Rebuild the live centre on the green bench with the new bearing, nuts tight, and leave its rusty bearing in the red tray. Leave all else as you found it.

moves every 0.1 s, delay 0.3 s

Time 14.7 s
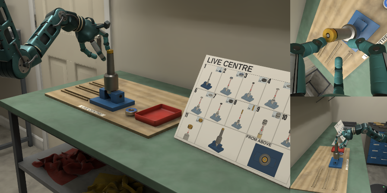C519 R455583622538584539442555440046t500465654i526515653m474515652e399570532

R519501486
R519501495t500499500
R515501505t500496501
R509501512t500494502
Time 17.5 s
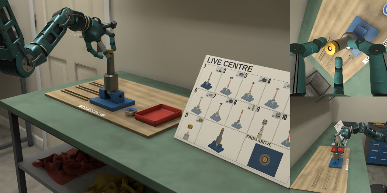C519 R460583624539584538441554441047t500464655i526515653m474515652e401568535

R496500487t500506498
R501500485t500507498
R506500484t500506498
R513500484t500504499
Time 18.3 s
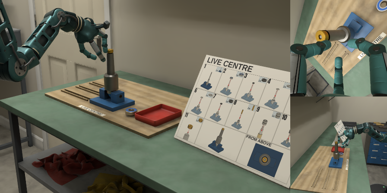C519 R458582616539584539442555440039t500475651i526515653m474515652e399570529

R505501515t500492503
R499500518t500490503
R495500519t500489503
R492500517t500492502
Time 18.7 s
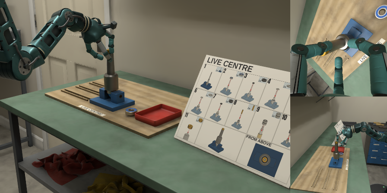C519 R463582617539584538441554441038t500477650i526515653m474515652e402569532

hold
Rt500501500
R499499498t500503500
R502499497t500504499
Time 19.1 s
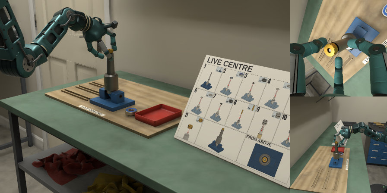C519 R462582623539584538441554441047t500465654i526515653m474515652e402568535

Rt500506499
R499500500t500507498
R493500501t500507498
R488500500t500507498
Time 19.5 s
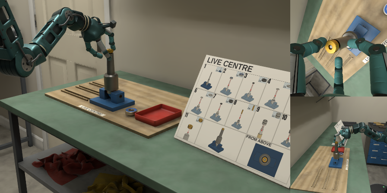C519 R462582623539584539441555440046t500465654i526515653m474515652e402568535

R486500498t500508498
R487500493t500509498
R490500487t500510497
R495500484t500510497
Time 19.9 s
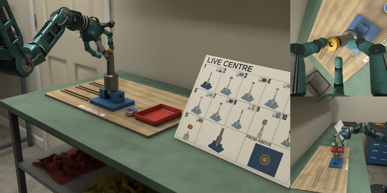C519 R458582624539584539441555440046t500465654i526515653m474515652e401568535

R502500482
R509500484
R514501489t500500501
R514500497t500496501
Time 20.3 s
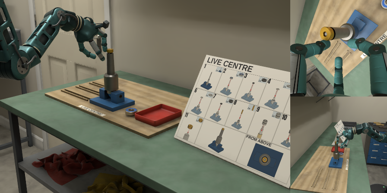C519 R455582619539584539442555440040t500475651i526515653m474515652e399570531

R513500503t500494502
R511499508t500491502
R509499512t500488504
R504499516t500487504
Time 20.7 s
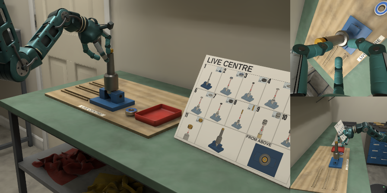C519 R460582616539584538441554440037t500479650i526515653m474515652e400570530

R498499519t500486504
R490500519t500489503
R485500514
R485499505t500500499
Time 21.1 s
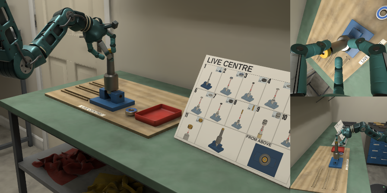C519 R464582620539584538440554441045t500467653i526515653m474515652e402569534

R488499497t500505499
R491499492t500507498
R493500489t500508498
R497501486t500510498
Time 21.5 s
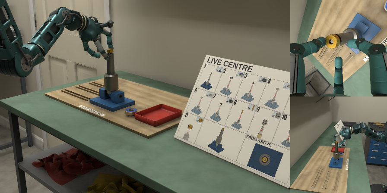C519 R457582623539584539441555440048t500463654i526515653m474515652e401569535

R502500483t500511498
R509499482t500508498
R516500484t500505498
R519501492
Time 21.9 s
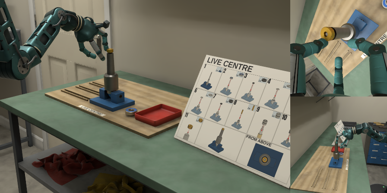C519 R454582620538584539442555440043t500470653i526515653m474515652e399570531

R516501502t500497501
R511501509t500494502
R505500513t500493502
R500500516t500492503
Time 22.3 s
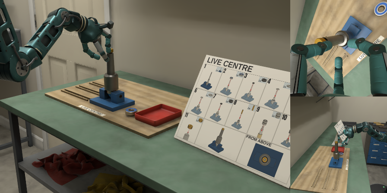C519 R461582616539584538441555440039t500476650i526515653m474515652e400570530

R496500517t500493502
R494499516497499504500t500497501
R498496511492499508500t500501500
R502494507488499512500t500503500
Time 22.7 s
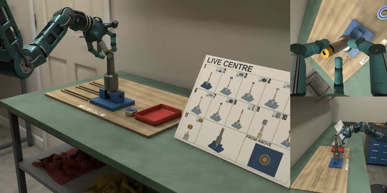C519 R463582621539584538441555441045t500466654i526515653m474515652e402569534

R506493505486500514500t500503499
R507493504485500515500t500503499
R506494504485500515500
R505494504486500514500
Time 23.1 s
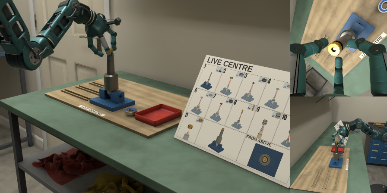C519 R463580624525593525434536434044t500468653i526515653m474515652e409562546

R503494504486500514500
R501494502489500511500
hold
R500499499499500502500
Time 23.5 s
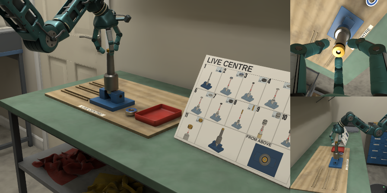C519 R464578625505600505430507429043t500470653i526515653m474515652e419551559

hold
R500500500500500500500
hold
Rt500505500i495497500m504498500
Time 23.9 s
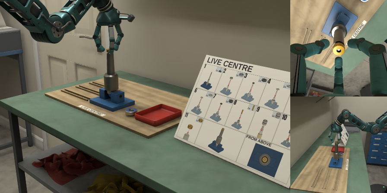C519 R464577625500600500430500429043t500470653i526515653m474515652e421547561

hold
Rt500505500i495497500m504498500
Rt500505500i495497500m504498500
Rt500505500i495497500m504498500
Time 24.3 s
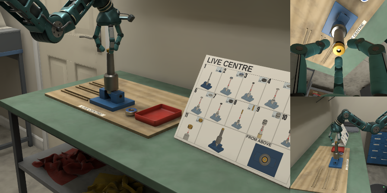C519 R464577625500600500430500429035t500474653i522513653m477513652e421547561

Rt500505500i495497499m504498500
Rt500505500i494497499m504497500
Rt500505500i499499500m504497500
Rt500500499m505497500
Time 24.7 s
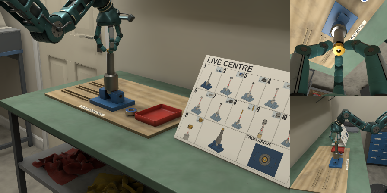C519 R464577625500600500430500429025t500479653i518510653m481511652e421547561

Rt500506497i491495496m507496497
Rt500511495i485491492m513493493
Rt500513494i483490490m514492491
R500498500i484491491
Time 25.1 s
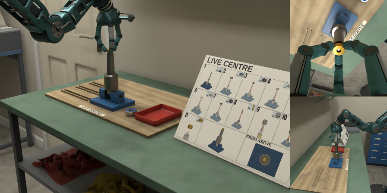C519 R464577625500600500430500429022t500481653i517510653m483510653e421547561

R500496500
R500495500i485491492m513493493
hold
hold
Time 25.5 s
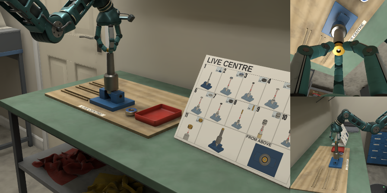C519 R464577625500600500430500429020t500482652i516509652m484509652e421547561

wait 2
R500493500
R500487500
R499484499500501500500
R495486496500503500500
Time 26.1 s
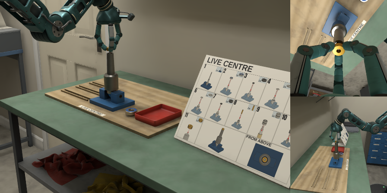C519 R464576625500600500430500429020t500482652i516509652m484509652e421547562

R486492489500504500500
R477501482499504500500
R471518476499506500500i484490491m514492493
R470531475500507500500t500514494i482489490m516491491
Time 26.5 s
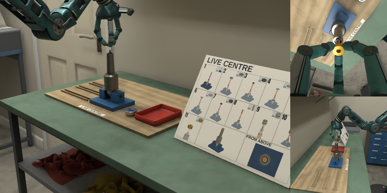C519 R463570624500600500428500431020t500482652i516509652m484509652e420547562

R473542475500506500500t500515493i480488488m518490490
R476545477500505500500t500511495i485490492m513493493
R479547478i485491492
R479548479i485490492
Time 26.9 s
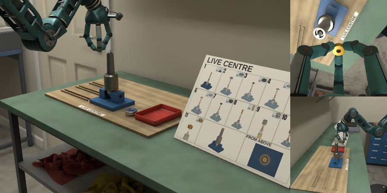C519 R452579614501600500422501437020t500482652i516509652m484509652e411558552

R480548479499498500500i485490491
R481548478499496500500
R482549480500494501500i485490491
R484550482501493501500i485490492
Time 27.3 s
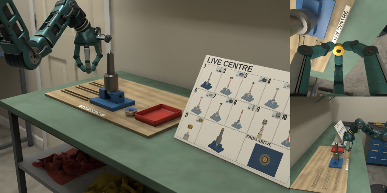C519 R443598605501600500420500440020t500482652i516509653m484509652e402567538

R488548486500494500500t500512495i485490491m514492493
R492544489500495500500t500514494i483489490m516491491
R496533494500496500500t500515493i481487488m518490490
R498521497t500516492i480487487m519489489
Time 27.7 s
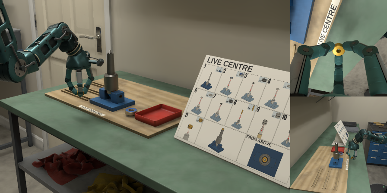C519 R436619597500600500426500433020t500482652i516509652m484509652e396572525

R499509500i480487487
R500503500t500511495i486490492m513493493
Ri486490492
Ri486490492
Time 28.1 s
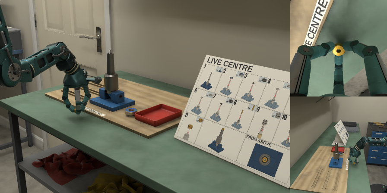C519 R434631595500600499429499430019t500482652i515509652m484509652e395572522

R500500500i486490492
R500505500i486490492
R500509500i486490492
R500510500i486490492
R500508500i486490492
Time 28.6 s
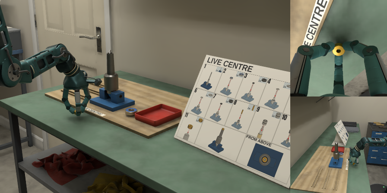C519 R434632595500600499429500430020t500482652i516509652m484509652e395572522

R500505500501500500500i486490492
Ri486490492
Rt500513494i484489490m515492491
Rt500514493i482488489m517490490
